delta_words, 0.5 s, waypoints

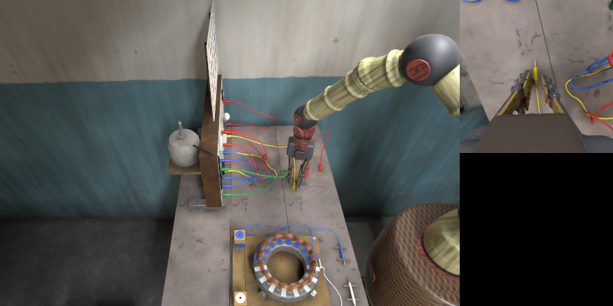R 222 950 747, -5 98 -18, -97 0 23, 22. Base. Camera 984, -2 73 69, 100 3 0

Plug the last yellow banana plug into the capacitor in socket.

R down 12 near 1 B500500500
